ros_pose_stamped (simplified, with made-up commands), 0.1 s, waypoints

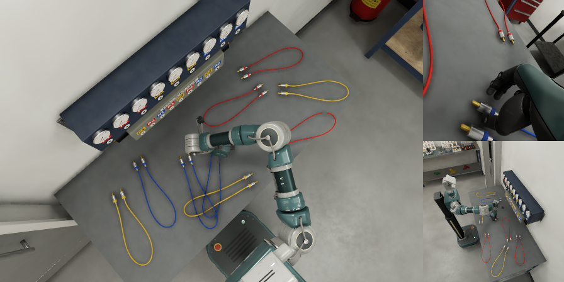R 488 -245 21, 3 -10 -99, -72 -70 5, 30, tips 14 24 124, 24 69 125, 6 69 125, -10 40 66, -21 39 59. Base. Camera 320 -23 1322, 16 -15 -97, -69 -73 0
pose: {position: {x: 0.4879, y: -0.2446, z: 0.0214}, orientation: {x: 0.920, y: -0.387, z: 0.035, w: 0.042}}
gripper: {position: 0.0299}
thumb: {thumb_x: 0.0145, thumb_y: 0.0243, thumb_z: 0.1244}
index: {index_x: 0.0241, index_y: 0.0692, index_z: 0.1255}
middle: {middle_x: 0.0060, middle_y: 0.0693, middle_z: 0.1253}
ring: {ring_x: -0.0099, ring_y: 0.0401, ring_z: 0.0657}
little: {little_x: -0.0215, little_y: 0.0393, little_z: 0.0594}
base: {forward: 0.0000, left: 0.0000, turn_left: 0.000}

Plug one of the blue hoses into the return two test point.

pose: {position: {x: 0.4871, y: -0.2437, z: 0.0061}, orientation: {x: 0.922, y: -0.384, z: 0.039, w: 0.038}}
gripper: {position: 0.0297}
thumb: {thumb_x: 0.0146, thumb_y: 0.0240, thumb_z: 0.1244}
index: {index_x: 0.0240, index_y: 0.0692, index_z: 0.1254}
middle: {middle_x: 0.0060, middle_y: 0.0694, middle_z: 0.1253}
ring: {ring_x: -0.0100, ring_y: 0.0402, ring_z: 0.0648}
little: {little_x: -0.0211, little_y: 0.0392, little_z: 0.0586}
base: {forward: -0.0004, left: -0.0010, turn_left: 0.000}
